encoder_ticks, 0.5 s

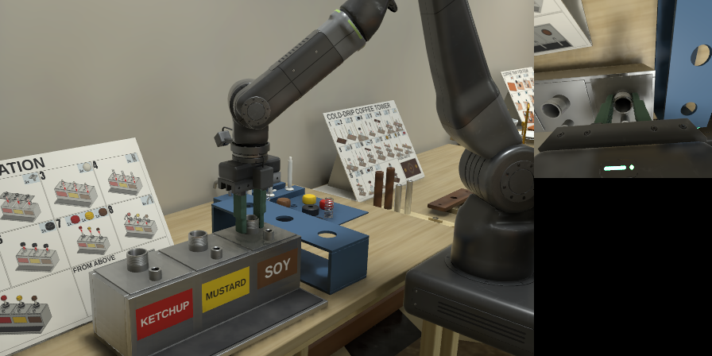R joints -50 34 96 0 50 53, 394 300 133, 0 0 -100, -6 -100 0, 32. Torso joints 438. Base. Camera -300 997 503, 66 -70 -28, -73 -69 1
1477,2430,3138,2050,2622,2655,32,438,0,0,2048

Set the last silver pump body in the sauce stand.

1477,2431,3138,2050,2622,2656,52,438,0,0,2048
